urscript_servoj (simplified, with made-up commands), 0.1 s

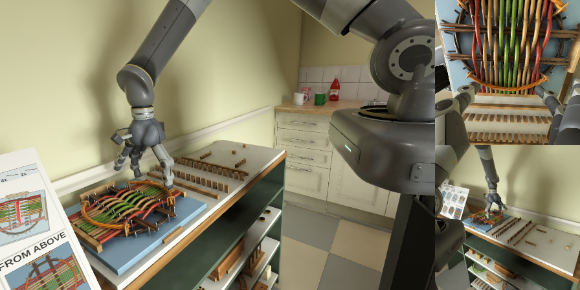R joints 17 45 15 96 -28 48 16, 640 -57 98, 0 0 -100, 92 -40 0, 116, tips 0 -71 176, 30 124 157, 0 68 178, -30 122 159. Torso joints 839. Base. Camera 309 518 390, 20 -93 -31, -98 -20 -4
servoj([0.2882, 0.7811, 0.2563, 1.6682, -0.4921, 0.8458, 0.2878])
rq_move(61)
set_thumb([0.000, -0.071, 0.176])
set_index([0.030, 0.124, 0.157])
set_middle([0.000, 0.068, 0.178])
set_ring([-0.030, 0.122, 0.159])
set_torso([0.839])
set_base([0.000, 0.000, 0.0000])

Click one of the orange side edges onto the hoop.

servoj([0.3001, 0.7928, 0.2700, 1.6672, -0.5103, 0.8389, 0.3029])
rq_move(60)
set_middle([0.000, 0.069, 0.178])
set_ring([-0.030, 0.126, 0.156])
set_base([0.000, 0.000, 0.0001])
